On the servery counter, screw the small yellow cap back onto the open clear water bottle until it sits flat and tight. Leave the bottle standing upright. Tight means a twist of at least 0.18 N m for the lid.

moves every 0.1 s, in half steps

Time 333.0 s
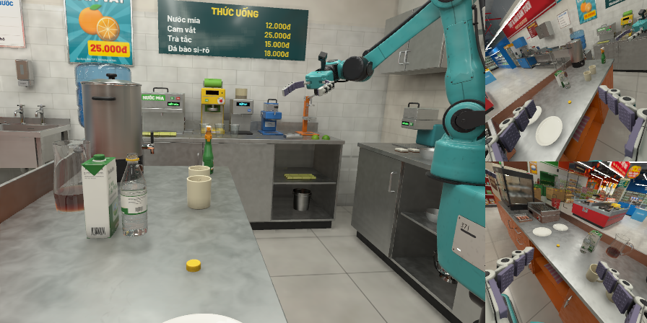C512 R547496504441535427423503564116e644425482 L570481344426525563566509574116e673422381

R502496498500500500478 L502498500500500500460
R492502494500500498500 L492508506500500498460
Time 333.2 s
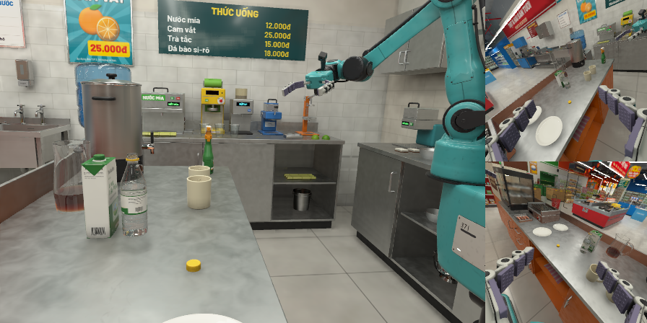C512 R547496504441535427423503564116e644425482 L570481344426525563566509574116e673422381

R478510484502502494500 L478524516500502492460
R456522472504504488500 L456546528500504486500
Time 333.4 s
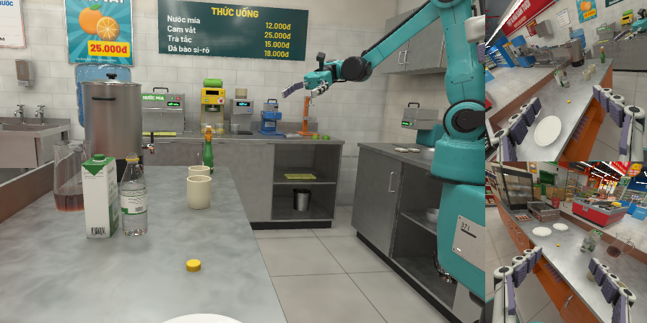C512 R544497503441536428423504564094e643425482 L568483346427527563567508574091e672422380

R436532460504506482500 L436564540500504480460
R420540452506508480500 L422578548498504478472
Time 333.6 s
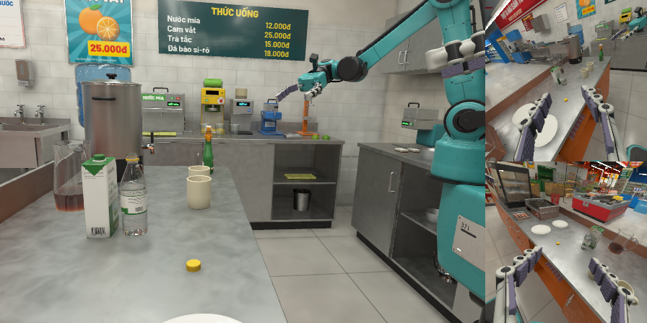C512 R538501499442540429425508566094e641425482 L562489349430531565569503573059e670422377

R414544446508510480500 L416586552496504478500
R410544444510512482500 L414588554496502478500
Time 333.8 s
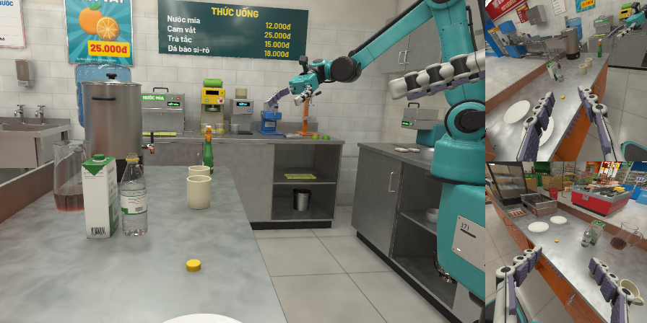C512 R530505495443546431427511568094e638426482 L554497354433536565570500572050e665422372

R410544444510512484500 L414588554494500480500
R410544446510514486500 L412588554494498480500
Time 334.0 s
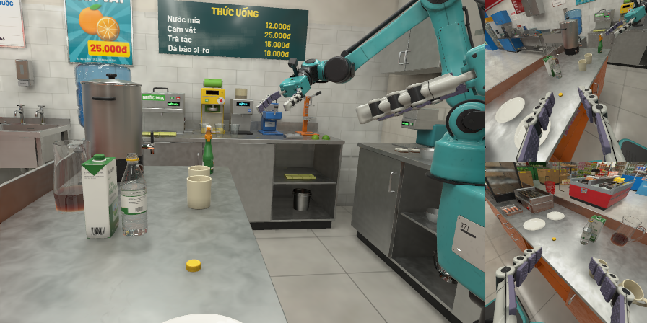C512 R522509490443550435430513570094e635427481 L546505359436541565570496571050e659423368

R410544446510514488500 L412588556492496482500
R410544446510514492500 L412588556492496484500
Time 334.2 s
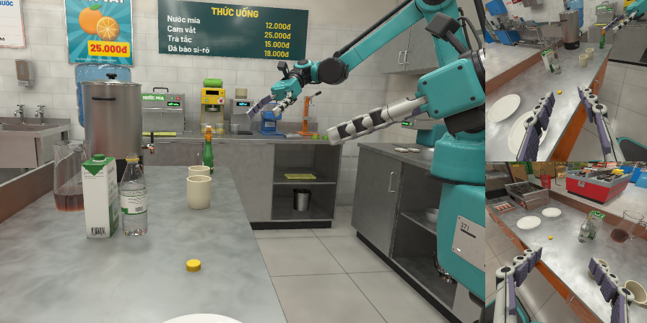C512 R514513485443554438433513573094e631428481 L538513364438545564569494572050e651425365

R408544444510514494500 L414588556492494486500
R408544444508516496500 L412588554492494488500
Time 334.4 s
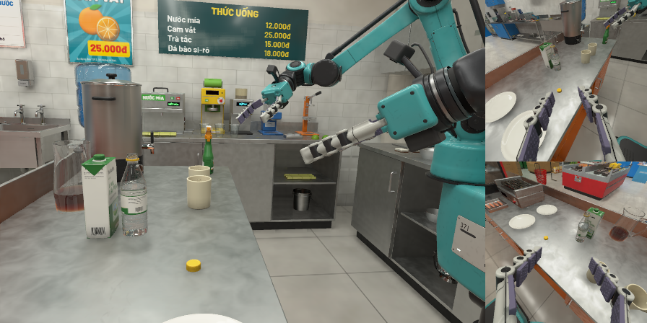C512 R506517480442557442437512576094e626430480 L530521369439549562568493573050e644427363

R408544444508516496500 L412588554490492490500
R410544446508518498500 L412588554490492492500
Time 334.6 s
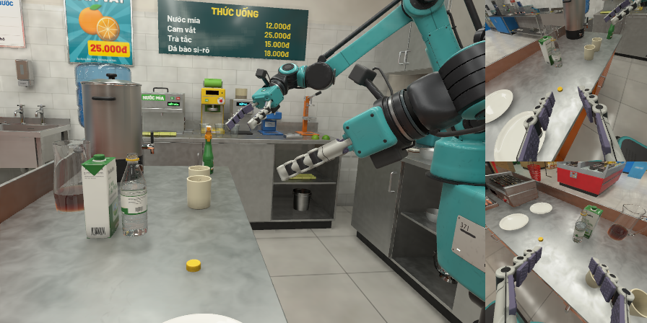C512 R498522476440559446440512579094e621432479 L522529374439553559566493575050e635430363

R408544446508518500500 L412588554490490494500
R408542446508518504500 L412590554492490496500
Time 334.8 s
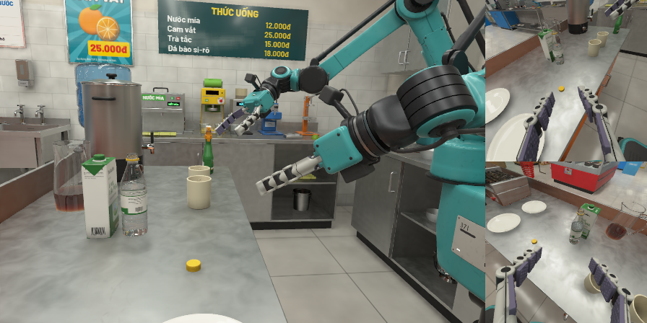C512 R489526471437560451445510583094e616434478 L515537378438555556564493577050e627434363

R408542444508518506500 L414590554492488496500
R408542444506518508500 L414592552492488498500
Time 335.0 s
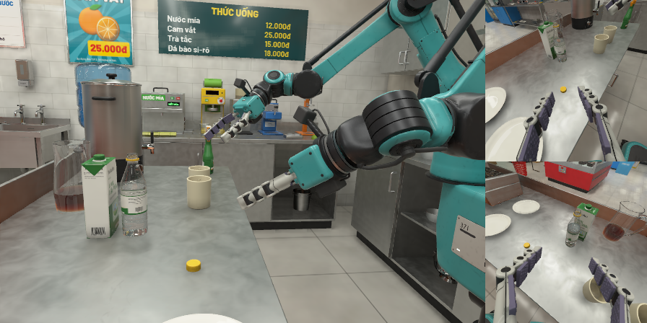C512 R481530466434560455449507586094e611437476 L507545383437557553561494579050e619439364

R408544444506518508500 L416594550492488500500
R410542446504516510500 L420596548494490502500
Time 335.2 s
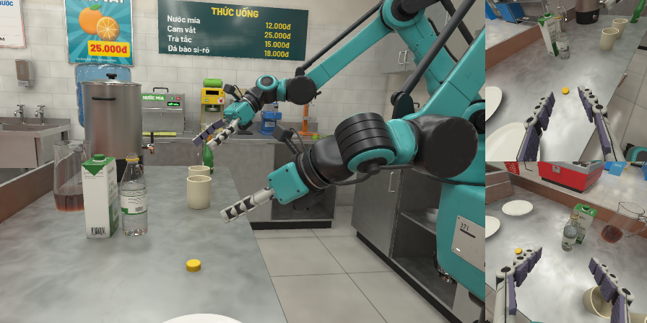C512 R473534462431560460453505588094e605440474 L499553387435558550559496581050e611445366

R414540448502516512500 L424596546496490504500
R424536452502514512500 L434592542496492504500
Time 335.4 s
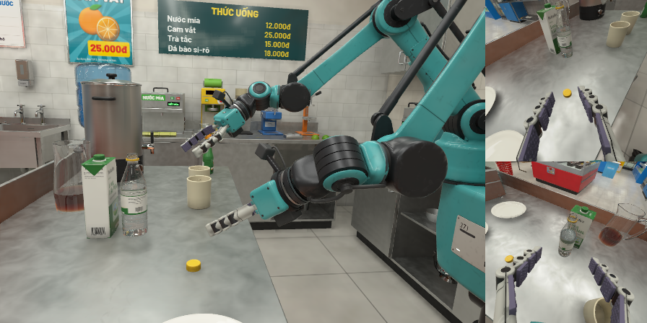C512 R465538457427557463457503590094e600445472 L492562392434558547557498582050e604452368

R434530458502514512500 L444582536496492504500
R448522468500510510500 L460564526
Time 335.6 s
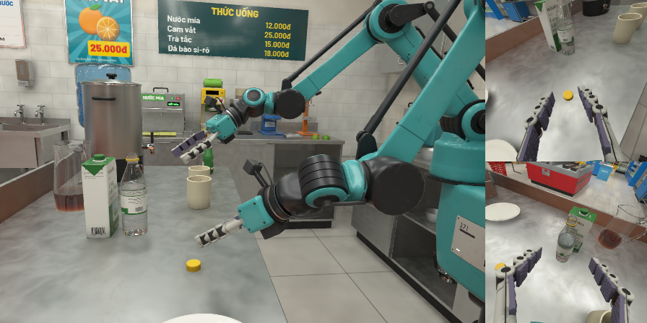C512 R459541454424555466460501592094e595449470 L487569395432558545555499584050e598459370

R460516476500508508500 L472546516498496502500
R476508484 L484528510
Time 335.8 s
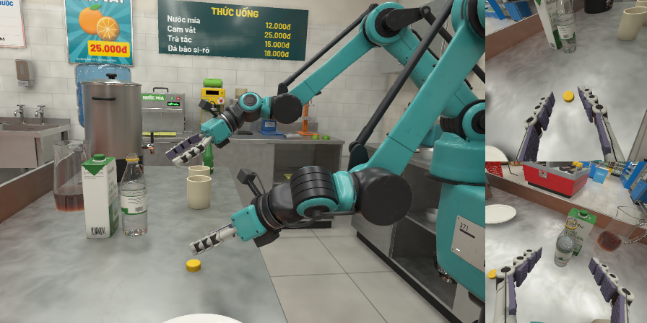C512 R456542452422554468462500592094e592451468 L485573396431557545554500584050e595464371

R488502490500504504500 L492514506
R496498496500502502500
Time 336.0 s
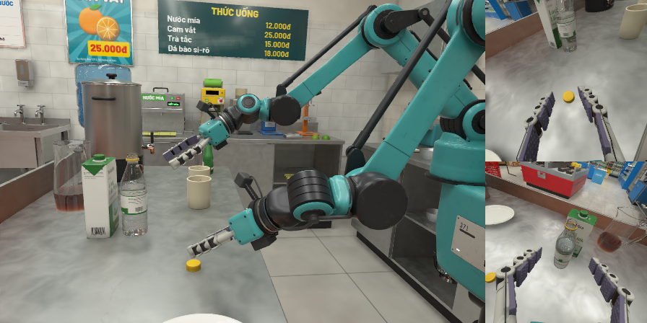C512 R455543451421553469463500593094e591453467 L484575397431557544554500584050e594465372

hold
hold
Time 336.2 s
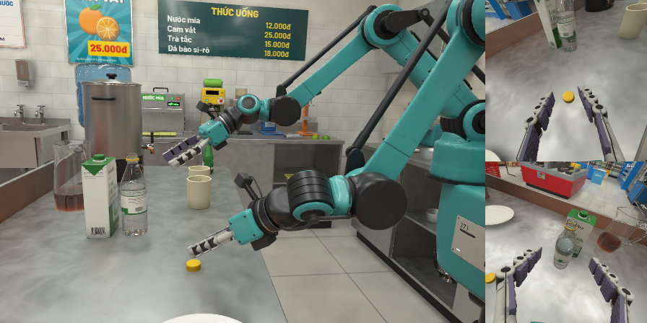C512 R455543451421553469463500593094e591453467 L484575397431557544554500584050e593466372

hold
hold
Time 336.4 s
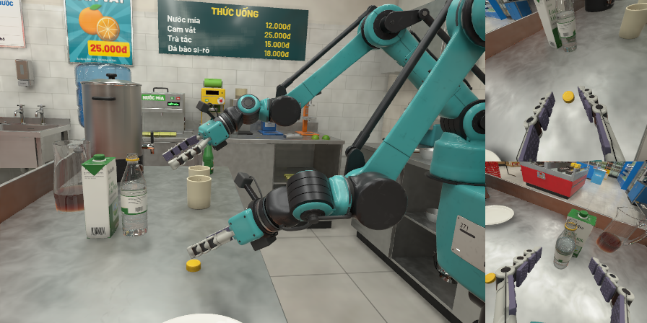C512 R454543451421553469463500593094e591453467 L484575397431557544554500584050e593466372

hold
hold
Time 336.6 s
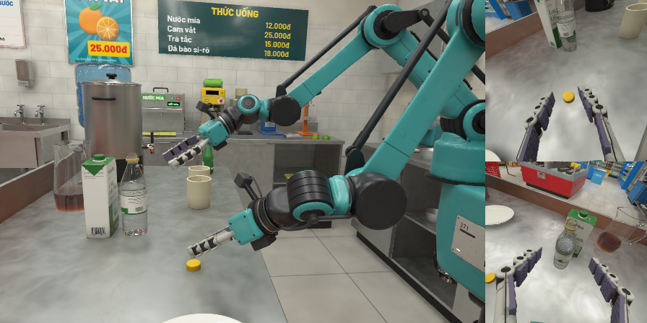C512 R454543451421553469463500593094e591453467 L484575397431557544554500584050e593466372

R504494500 L504494498
R504492500
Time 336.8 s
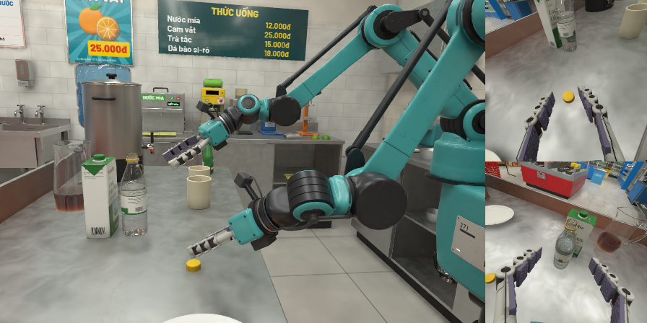C512 R455543451421553469463500593094e591453467 L484575397431557544554500584050e593466372

L504494498
hold
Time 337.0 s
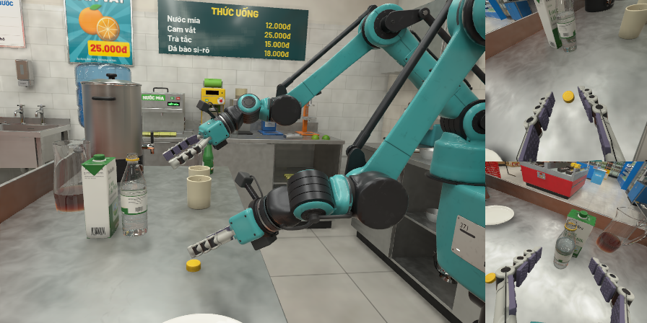C512 R455542451421553469463500593094e591453467 L484574397431557544554500584050e594465372

hold
R494512496 L496500504
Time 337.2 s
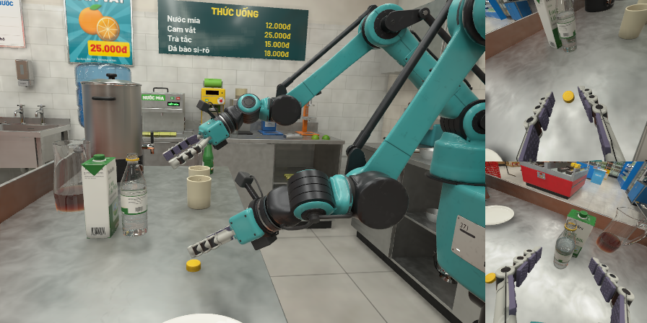C512 R455543451421553469463500593094e591453467 L484574397431557544554500584050e594465372

R484530492 L490508508500498500500
R468552486 L482516512
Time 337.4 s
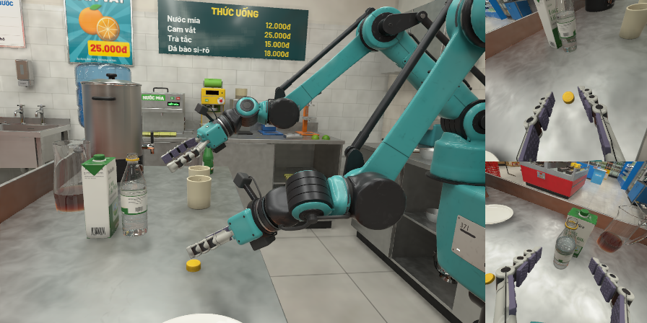C512 R453546450421553469463500593094e590455467 L483575397431558544554500584050e593466372

R454568480 L478524514
R444572476 L480530514
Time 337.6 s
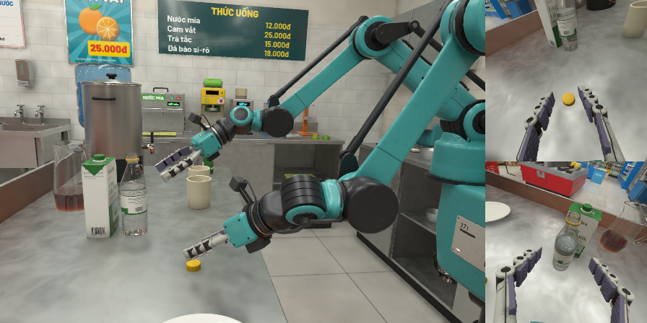C512 R448552449421553469463500593094e586460467 L481578399431558544553500585050e592468373

R438566472 L484532512
R440552474 L490530506
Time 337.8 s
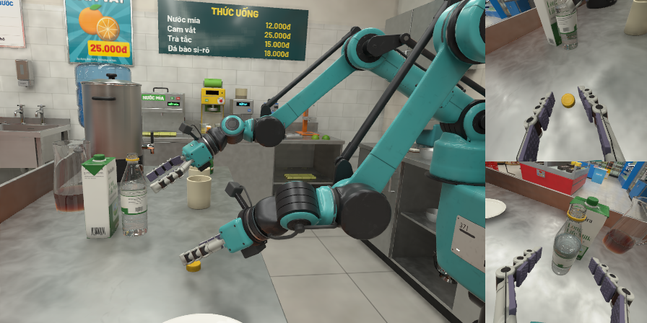C512 R443558446421553468463500593094e581467466 L480581400431558544553500585050e590472374

R446538476 L496526502
R458526482 L500520500
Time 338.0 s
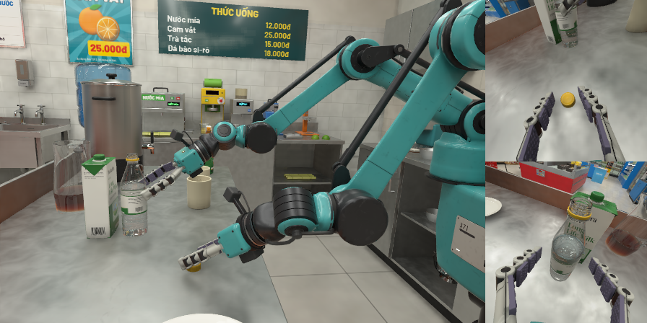C512 R438562444421553468463500593094e578474465 L479584400431557544553500585050e589474374

R470514486 L502514500
R484506492 L502508500
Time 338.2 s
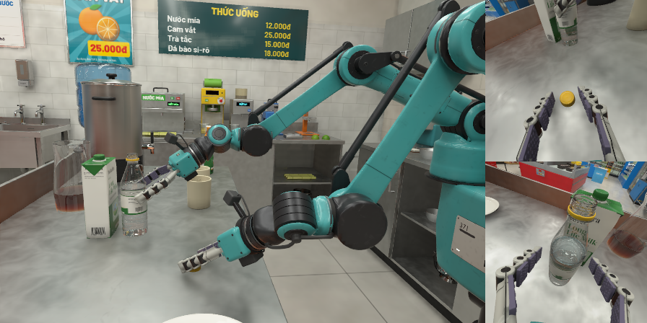C512 R435563443421553469463500593094e576478464 L479585400431557544553500585050e588475374

hold
hold
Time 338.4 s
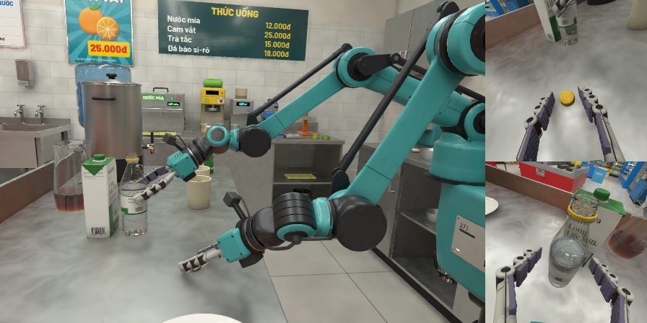C512 R434564443421553469463500593094e576479464 L479585400431557544553500585050e588476374

hold
R502496498500502500460 L502496500500500502460
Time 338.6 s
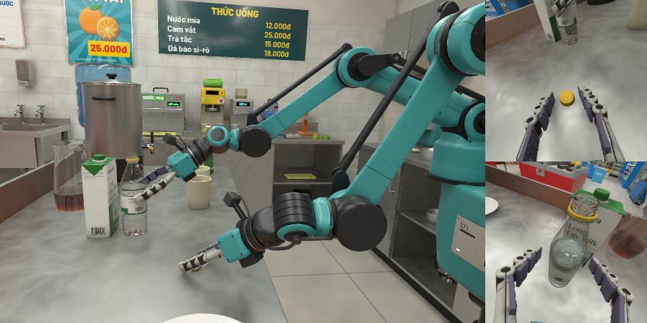C512 R435564443421553469463500593094e576479464 L479585400431557544553500585050e588476374

L502496500500500502460
L502496500500500500460
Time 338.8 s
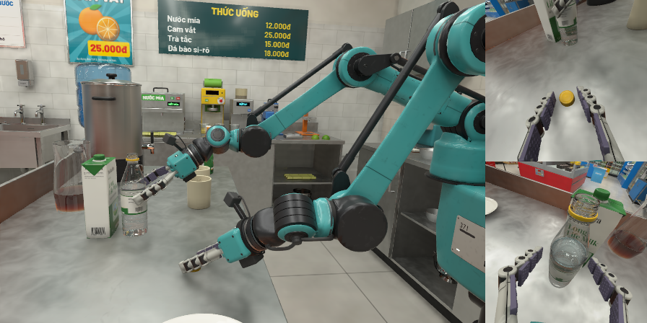C512 R434564443421553469464500593083e576479464 L479585400430557544553500585036e588476374

L502496498500500500460
L502496498500500500470
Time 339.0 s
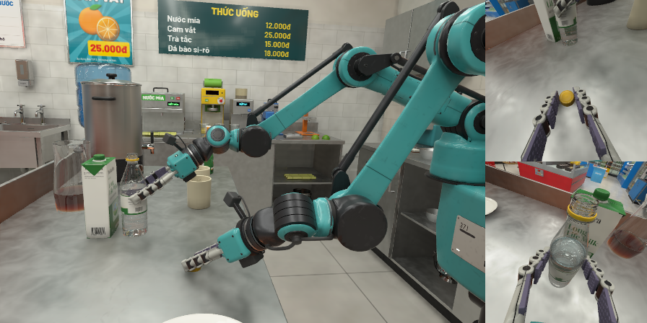C512 R434564443421553469464500593062e576479464 L479585400431557544553500585030e588476374

hold
R504494500 L504494500
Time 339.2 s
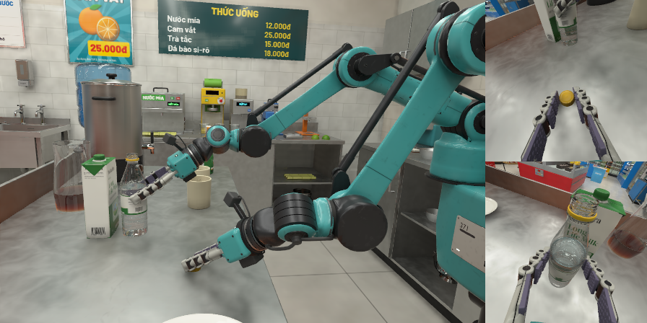C512 R434564443421553469464500593062e576479464 L479585400430557544553500585030e588476374

R516488498 L506480500
R532480494500498500500 L508460500
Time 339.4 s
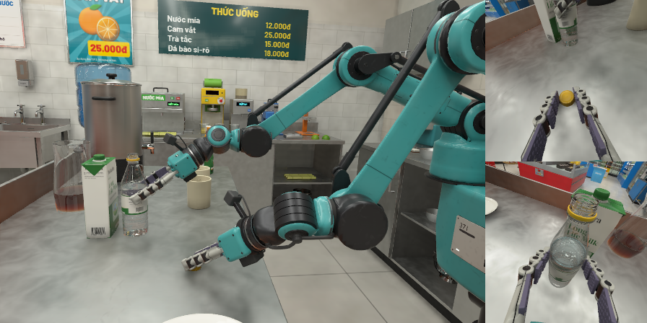C512 R435564443421553469464500593062e576478464 L479584400431557544553500585030e588475374

R558474488 L512432498
R578474482500496502500 L516408498
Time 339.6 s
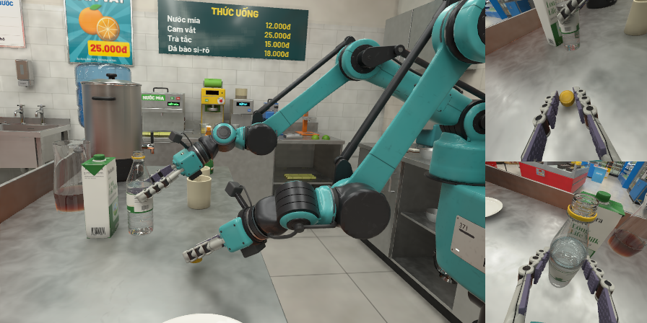C512 R440562442421553469463500593062e578474463 L480578400431557543553500585030e590471374

R594478476500494502500 L516392500
R598486470500494500500 L514384500
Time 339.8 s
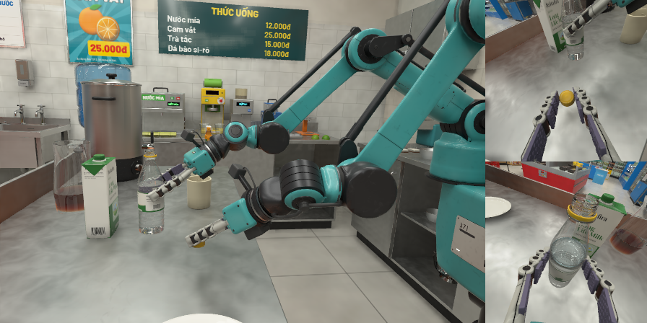C512 R448560440421553467462500592062e580468463 L481569400431558543553500585030e594464374

R600492468500494500500 L512382502
R602494466500494500500 L510380504
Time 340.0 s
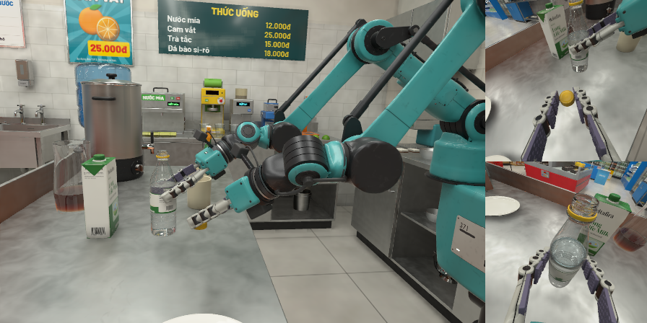C512 R457560437422553466460500592062e583463462 L482559400431558543553500585030e599457374

R602494468500492500500 L508380506
R602494468500492498500 L506378506
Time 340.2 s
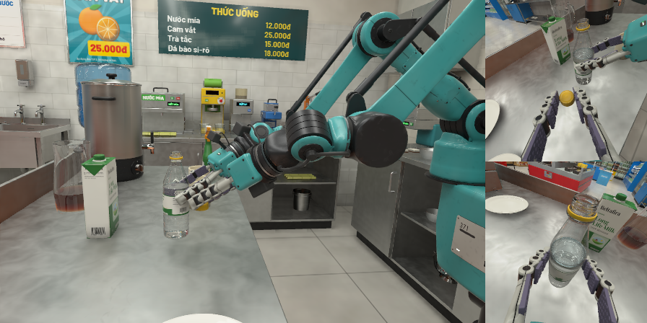C512 R465560434423553465458500591062e586459461 L483549401431558543553500585030e605450375

R602496468500492498500 L508380510502502502500
R602496468500492500500 L510382518502504502500
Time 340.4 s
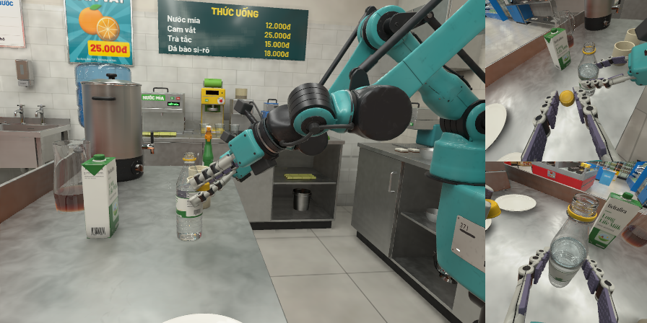C512 R474560432424553463456500590062e589456460 L483539401431558544554500584030e610445375

R598496468500492500500 L516392538502506502500
R590496472500492500500 L522404558500510502500
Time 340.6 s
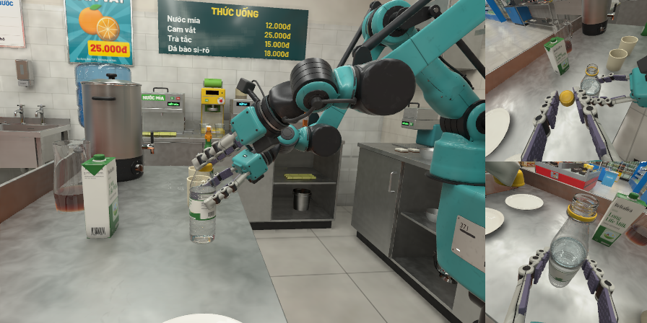C512 R482560429424553461454500589062e591453459 L485530405432558545555500583030e615441376

R576502476500492500500 L528430576500512502500
R562506478 L530456584500514502500
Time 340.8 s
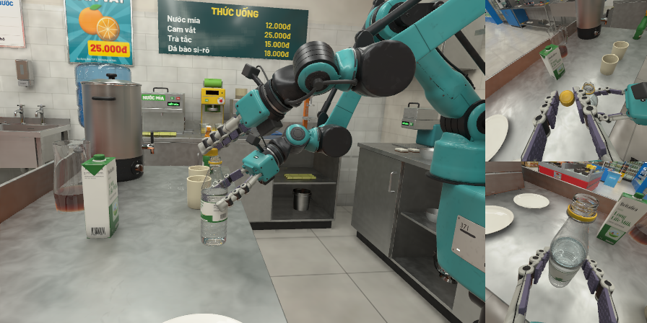C512 R489561427425553460452499588062e593451458 L487524411434558547558501581030e620438377

R542512482 L528480582502512502500
R524516486 L524494570502512500500
